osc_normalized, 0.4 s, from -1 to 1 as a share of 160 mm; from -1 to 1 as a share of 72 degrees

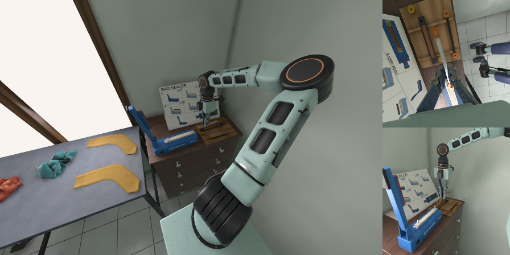R 463 -217 141, 1 -5 -100, -100 5 -1, 9. Base. Camera -8 101 687, 63 -30 -72, -43 -90 0

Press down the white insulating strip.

[0.002, 0.612, -0.028, 0.020, 0.000, 0.010, 1.00, 0.000, 0.000, 0.000]
